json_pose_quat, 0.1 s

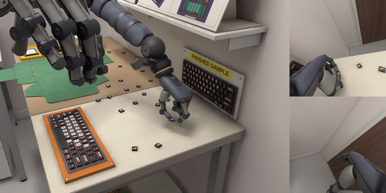R 517 34 386, 0 0 -100, 100 0 0, 96, tips 15 -12 123, 21 106 124, 4 106 125, -13 107 122, -28 104 102. L 466 464 42, -2 -14 -99, -100 9 0, 4, tips 18 -33 107, 19 -59 108, 6 -45 64, -10 -42 58, -22 -41 52. Base. Camera 747 -151 485, -46 75 -47, 85 52 0
{"right": {"position": [0.517, 0.034, 0.386], "rotation": [0.000, -0.707, -0.707, 0.000], "gripper": 0.096, "thumb": [0.015, -0.012, 0.123], "index": [0.021, 0.106, 0.124], "middle": [0.004, 0.106, 0.125], "ring": [-0.013, 0.107, 0.122], "little": [-0.028, 0.104, 0.102]}, "left": {"position": [0.466, 0.464, 0.042], "rotation": [0.052, 0.672, -0.737, 0.044], "gripper": 0.004, "thumb": [0.018, -0.033, 0.107], "index": [0.019, -0.059, 0.108], "middle": [0.006, -0.045, 0.064], "ring": [-0.010, -0.042, 0.058], "little": [-0.022, -0.041, 0.052]}, "base": [0.000, 0.000, 0.000]}

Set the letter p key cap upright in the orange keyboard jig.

{"right": {"position": [0.517, 0.034, 0.387]}, "left": {"position": [0.453, 0.448, 0.041], "rotation": [0.059, 0.555, -0.829, 0.038], "gripper": 0.000, "thumb": [0.018, -0.035, 0.105], "index": [0.019, -0.055, 0.106], "middle": [0.006, -0.044, 0.065], "little": [-0.021, -0.040, 0.053]}}
